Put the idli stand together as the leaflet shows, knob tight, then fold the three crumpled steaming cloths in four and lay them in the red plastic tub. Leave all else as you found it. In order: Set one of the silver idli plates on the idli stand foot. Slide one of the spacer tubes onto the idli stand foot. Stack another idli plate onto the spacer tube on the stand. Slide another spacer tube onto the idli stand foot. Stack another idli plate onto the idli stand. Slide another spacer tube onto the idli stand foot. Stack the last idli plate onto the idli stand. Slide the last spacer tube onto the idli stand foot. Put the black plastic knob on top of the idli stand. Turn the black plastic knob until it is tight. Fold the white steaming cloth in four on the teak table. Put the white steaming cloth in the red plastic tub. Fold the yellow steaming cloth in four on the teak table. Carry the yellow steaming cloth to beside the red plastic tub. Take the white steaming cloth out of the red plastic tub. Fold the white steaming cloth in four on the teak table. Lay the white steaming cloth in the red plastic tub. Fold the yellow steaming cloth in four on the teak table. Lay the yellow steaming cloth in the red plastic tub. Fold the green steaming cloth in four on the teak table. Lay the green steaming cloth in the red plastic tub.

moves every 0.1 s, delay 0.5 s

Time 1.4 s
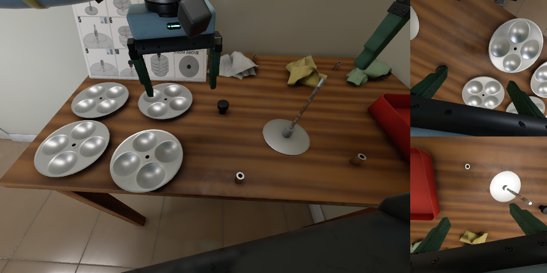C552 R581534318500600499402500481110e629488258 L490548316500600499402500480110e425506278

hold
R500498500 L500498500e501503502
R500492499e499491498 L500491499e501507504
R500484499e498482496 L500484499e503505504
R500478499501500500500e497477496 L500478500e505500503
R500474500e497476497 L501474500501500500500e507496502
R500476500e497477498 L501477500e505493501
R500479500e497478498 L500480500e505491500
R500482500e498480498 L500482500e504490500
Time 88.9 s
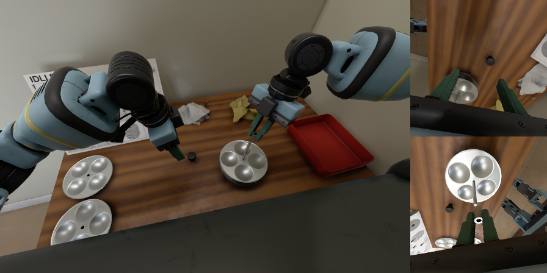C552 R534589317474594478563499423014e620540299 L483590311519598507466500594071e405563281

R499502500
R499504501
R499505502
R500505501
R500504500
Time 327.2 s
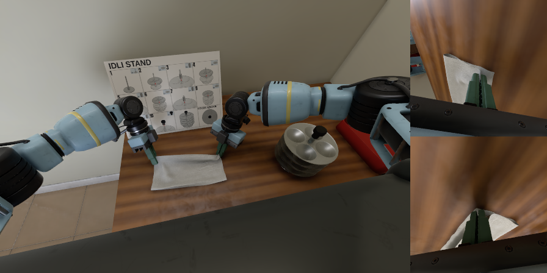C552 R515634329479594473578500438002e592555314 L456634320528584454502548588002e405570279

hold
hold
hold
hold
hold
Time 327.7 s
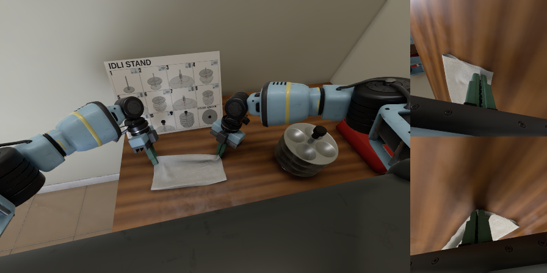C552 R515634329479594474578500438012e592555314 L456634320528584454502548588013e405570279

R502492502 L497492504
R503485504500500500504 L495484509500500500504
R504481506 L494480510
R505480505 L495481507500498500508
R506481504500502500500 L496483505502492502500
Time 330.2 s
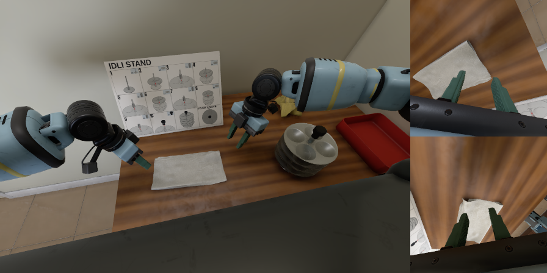C552 R526613329472594480558500419041e610543307 L451616310524597504421518559049e378559260

hold
L502501501499496501500
L505502501498491502495
L507503501498488502500
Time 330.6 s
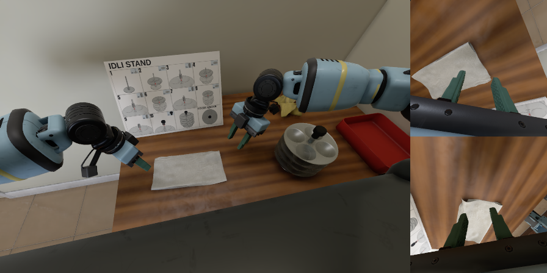C552 R527613329472594480558500419041e610543307 L451616310524597504420517558049e377559260

L507504500497485503496
L507506500496483504500
L506507501497483503495
L506509500497483503500
L505511500497482504496
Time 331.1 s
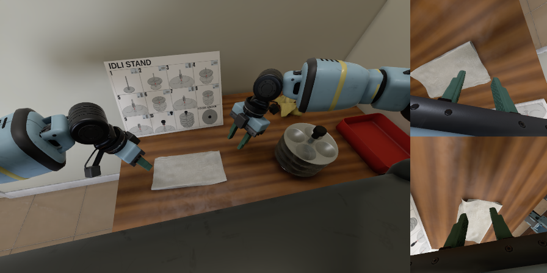C552 R527613329472594480558500419041e610543307 L452617310522597504415517550044e379559262

L504512500497483504500e509504508
L503513500496483503496e508504507
L501514500496483503500
L500516500497484503500
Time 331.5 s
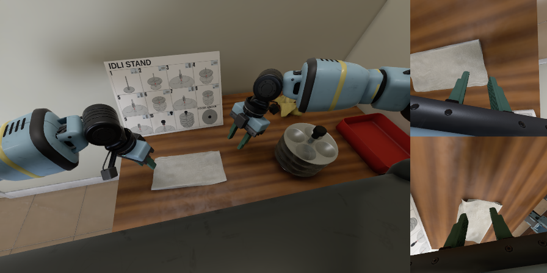C552 R527613329472594480558500419041e610543307 L455619310516599504405514526035e383562265

L500517500499490502500
L500518500
L500517499
L500514500
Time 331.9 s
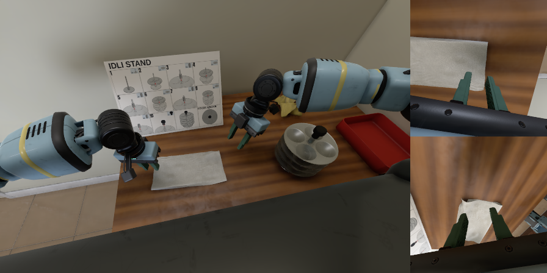C552 R527612329472594480558500419041e610543307 L457625310510600502400510499027e387564268

L500507500
L500502500
L500500500
hold
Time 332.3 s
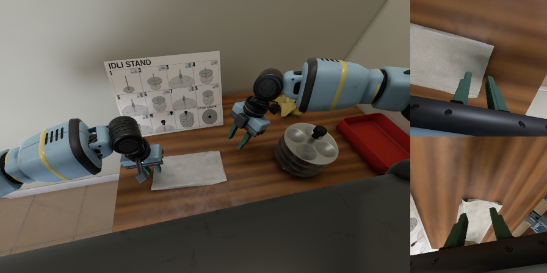C552 R527612329472594480558500419041e610543307 L457633310507600501401507487027e389568268

hold
L500501500
L500503500
L500504500
L501503500
L501503500
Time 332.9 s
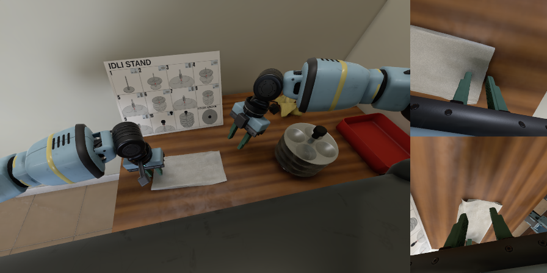C552 R527612329472594480558500419041e610543307 L457635310507600501401507487027e389569268

L500503500500500500495
L501503501
L502504501500500500490
L503503501
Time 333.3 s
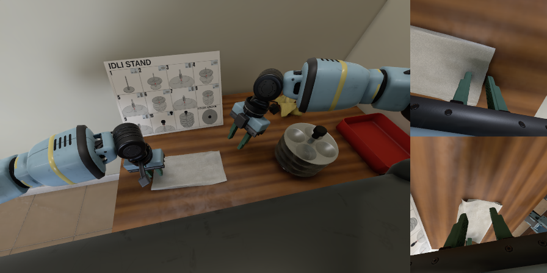C552 R527612329472594480558500419041e610543307 L457637310507600501401507487027e390570268

L504503500500500499491
L504503500500500499491
L503503500500500500496
L503503500
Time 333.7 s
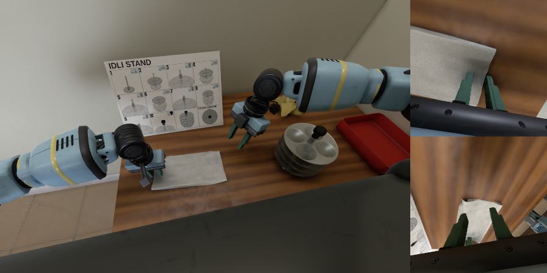C552 R527612329472594480558500419041e610543307 L457638310506600501401507487018e390570268

L503503500499500500495
hold
L502503499
L502503499
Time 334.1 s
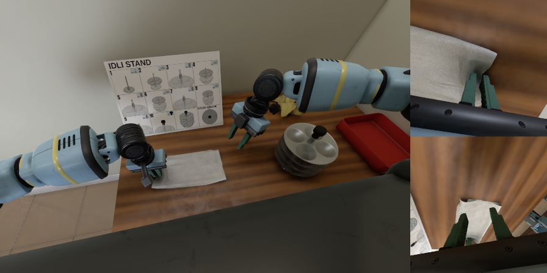C552 R527612329472594480558500419041e610543307 L459637310507600501401507487009e391570269

L501503499500500500500
hold
hold
R503496502500504500497 L501498500
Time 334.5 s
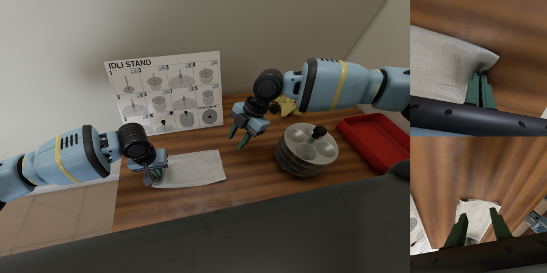C552 R527612329472594480558500419041e610543307 L459637310507600501401507487002e391571269

R507492504500509499495 L502494500500499500500
R511488504501512499500 L504488500500499501500
R514486504501514499500 L505485501500499501500
R515484506500516498500e513489490 L507483501500499501500
R516483507500517498500e512488490 L508482501499499501500
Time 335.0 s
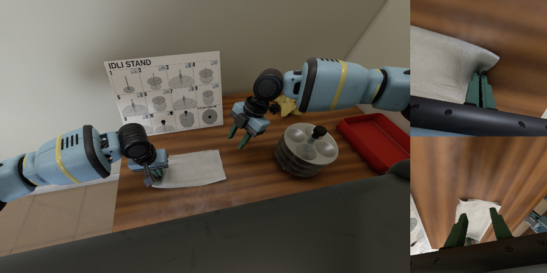C552 R527612329472594480558500418041e611543306 L460637310507600501401507487002e392571269

R516484506500517498500 L511480502499499502500
R516485505500517497500 L514481502
R516483506500516497500 L516481502500500502500
R516483506500516498500 L517482502
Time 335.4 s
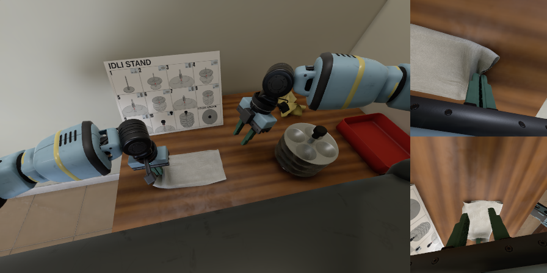C552 R532607331471595487541500409036e616539302 L461632311506600501401506486002e393568271

R516483507500517498500 L519485502500500502500
R516483506500517497500 L520488503499500503500
R516483506500516497500 L523489503499500503500
R516484506499516498500 L524490503500500503500e525492515
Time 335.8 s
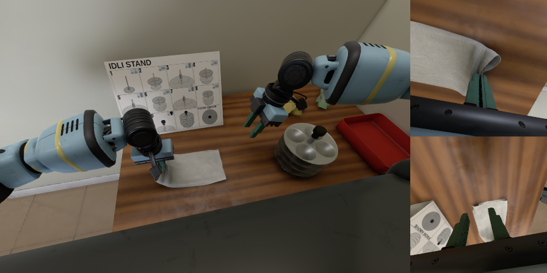C552 R539600334472596495515499401036e622536298 L467624312503600500401503484002e397565277

R516484507499516498500e505491493 L526492503500500503500e527492514
R514486506499515498500 L526495503500500503500e528495512
R512487505499513498500 L525499503500500503500
R510489504499511498500 L525503503499500503500
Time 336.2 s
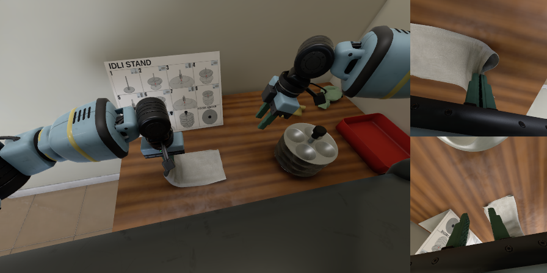C552 R546592337475597502490500401036e626533294 L475617313500600500401500485002e407563283

R509490503500509498500 L524506503499500504500
R508492503500508499500 L524509503500500504500
R507493503499508499500 L524512503500500504500
R506494503499507499500 L522513502500500503500
